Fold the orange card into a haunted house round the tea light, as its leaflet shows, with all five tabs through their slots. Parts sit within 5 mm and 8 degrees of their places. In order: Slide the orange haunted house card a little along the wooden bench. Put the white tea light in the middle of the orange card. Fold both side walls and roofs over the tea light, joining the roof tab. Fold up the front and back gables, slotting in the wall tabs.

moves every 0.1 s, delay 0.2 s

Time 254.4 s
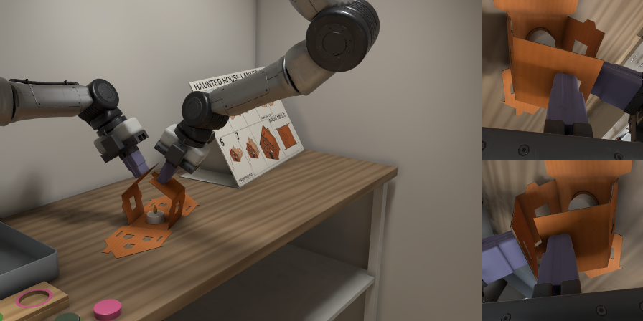C517 R458589510448584513582554480000e541510463 L447586513552584487582446479000e383528450

hold
hold
R500499500 L501499500
R499498500 L502499500
L503500499
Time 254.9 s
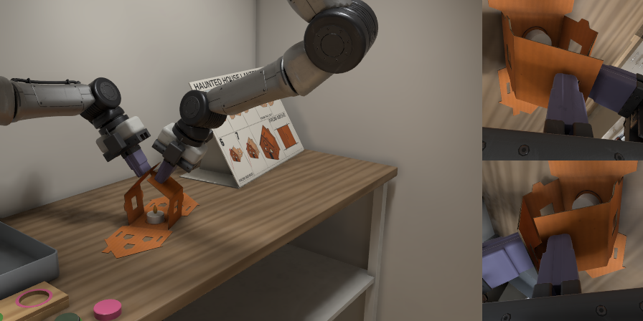C517 R457588510448584513582554480000e540511463 L448586512552584487582446479000e384528450

R499499500
R500498500 L502500499
R499498501 L503500500
L504501500
R499499500
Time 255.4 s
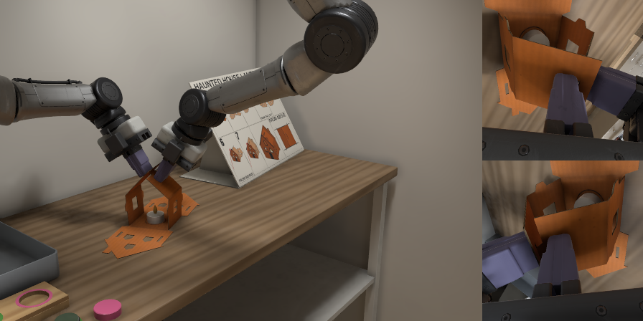C517 R456587510448584513582554480000e540511463 L449586512552584487582446479000e384528450

L501501499
hold
hold
L500500500
R501499500
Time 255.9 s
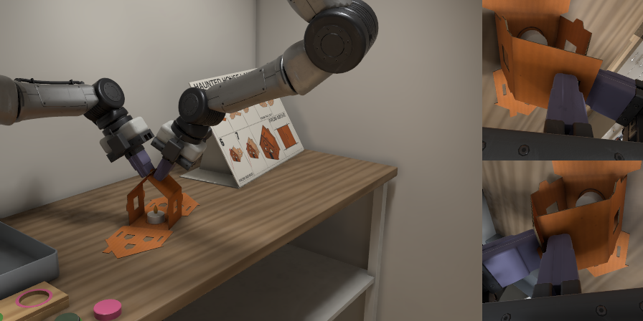C517 R456587510448584513582554480000e540511463 L450586512552584487582446479000e385528450

R504497499 L496497501
R507494499 L493494502
R505496499 L494495502
R502498500
hold
R500500500
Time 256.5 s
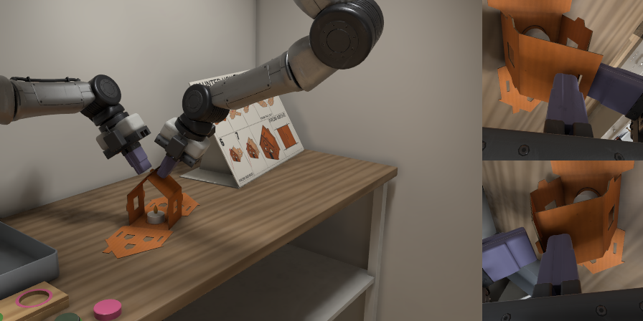C517 R458585510448584513582554480000e542509462 L448584512552584487582446479000e384528450

R501500500e503497505 L499500500
R508498499500499501500e510492508 L492498500501501499500
R516496500500496501500e517485512 L484496501504502498500
R525499500500491502500 L476500499508505497500
R530504502500487503500 L471506498512508496500
R533507506501484501500 L468509496514509497500
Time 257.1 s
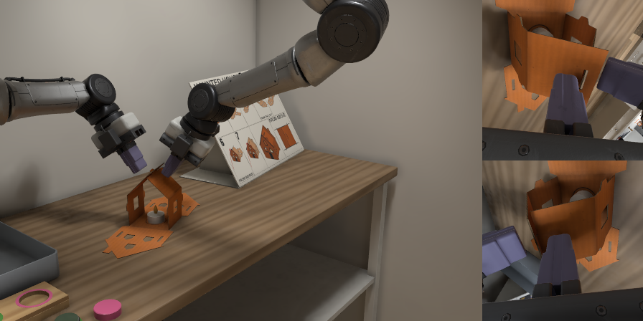C517 R462584510447584512582555482000e546506465 L445583513553584488581446477000e381529448

R530507509501483499500 L469509493515510498500
R523506512501483496500 L475508489514511502500
R516506514501484493500 L482508487513511506500
R510506515501485491500 L487507485511511509500
R508506516502486490500 L489507483510511510500
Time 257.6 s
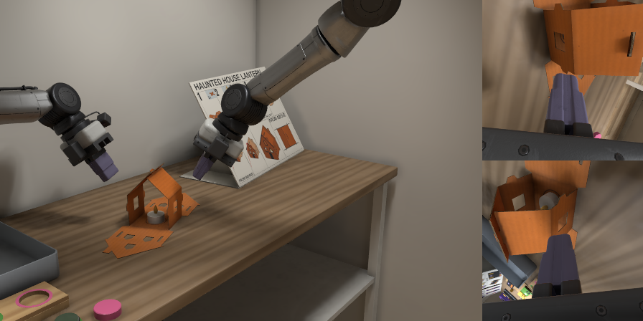C517 R477587513446584498584554506000e555493487 L430587509554584499573452450000e366530440

R507506517502486490500 L490506484511511510500
R507506516502485490500 L491506484511511511500
R505506517503485490500 L492506483510512511500
R504507518504486491500 L493506483508512511500
R501507520504486491500 L496507481506513511500
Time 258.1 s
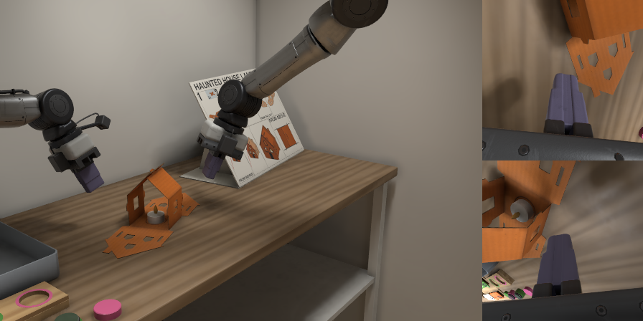C517 R481590522463592488587539531000e552494496 L424591501539592508566478429000e358530433

R499508520505485491500 L499507479504514512500
R497507521506485492500 L502507478501515512500
R497507520506485492500 L504507478500515511500
R496507522506485492500 L505507478500515511500
R495508521506485492500 L505507478499515511500
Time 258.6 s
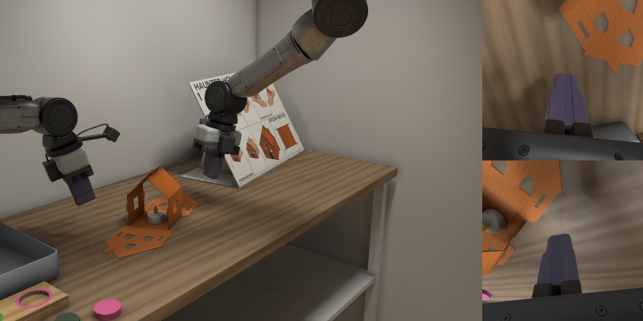C517 R482594532482598488580522556000e545498503 L422594491522597510549498413000e356530430

R492508521506485494500 L507507477498515510500
R489507522505485495500 L510508477498516508500
R487507523505484495500 L514508477497517506500
R486508523505484496500 L517508478496518505500
R484508523505483497500 L519508478495518504500
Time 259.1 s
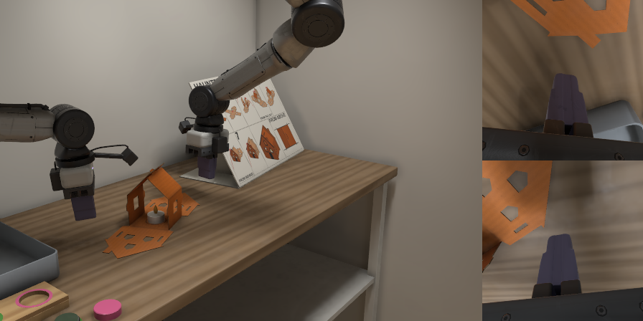C517 R478598543496600496562506578000e535503510 L425598479505600504522503402000e359531431

R483507522505483498500 L519508478495518503500
R480506519504484499500 L520507479496517502500
R481506517502486499500 L521506481497516501500
R485504513501489499500 L517505486498512500500
R490503509501492499500 L512503491499509499500
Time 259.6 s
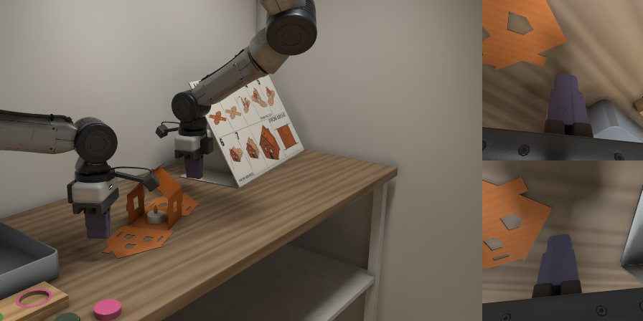C517 R470602555501600504536496593000e523508516 L435602467498600496489496401000e366531433

R495502504 L506502496
hold
L500500500
hold
R500501499 L500501500
